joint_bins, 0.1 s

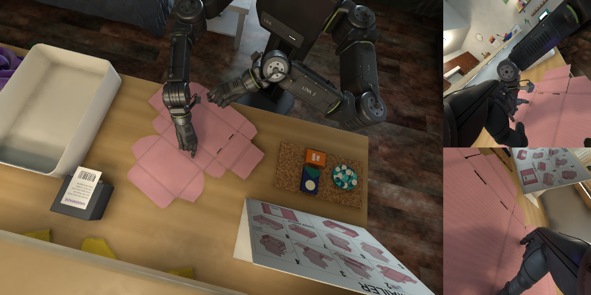R joints 82 9 -84 48 90 -50 -39, 686 10 10, 25 -9 -96, 35 94 0, 60, tips 7 -10 103, 9 88 104, 5 36 61, -8 34 54, -18 33 49. L joints 84 39 -73 115 58 -64 44, 531 29 140, 21 -14 -97, -79 55 -25, 27, tips 9 -13 90, 13 -70 92, 5 -36 63, -8 -34 55, -18 -33 50. Torso joints 542. Base. Camera 815 220 711, -28 -15 -95, -63 77 6

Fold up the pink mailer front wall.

128 128 128 128 128 128 128 178 128 128 128 128 128 128 128 128 128 128 128 128 128 128 128 120 131 125 139 116 128 136 92 131 130 129 128 128 128 128 128 128 128 128 128 128 128 128 128 128 128 128
